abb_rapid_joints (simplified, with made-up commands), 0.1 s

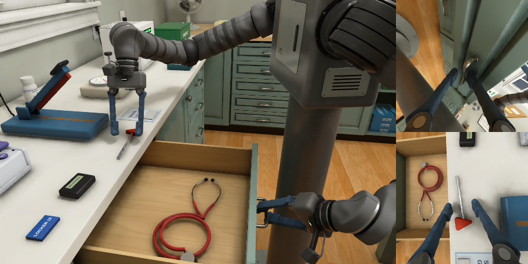R joints 62 19 -59 93 -143 106 -52, 547 36 208, 6 40 -91, 99 -14 0, 52. L joints -59 5 26 133 -117 75 4, 184 220 49, 54 -65 -53, 60 -15 79, 24. Camera 383 775 588, -4 -88 -47, -100 6 -2
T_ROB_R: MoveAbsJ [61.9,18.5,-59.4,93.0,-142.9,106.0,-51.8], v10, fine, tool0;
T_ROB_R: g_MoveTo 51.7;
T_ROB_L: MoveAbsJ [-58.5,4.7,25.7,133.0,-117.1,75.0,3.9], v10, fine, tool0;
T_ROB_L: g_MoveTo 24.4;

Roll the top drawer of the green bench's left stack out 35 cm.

T_ROB_R: MoveAbsJ [60.5,17.6,-60.1,92.0,-143.8,103.9,-51.3], v100, fine, tool0;
T_ROB_R: g_MoveTo 29.6;
T_ROB_L: MoveAbsJ [-61.4,5.6,29.7,134.2,-113.1,76.6,2.3], v200, fine, tool0;
T_ROB_L: g_MoveTo 33.1;
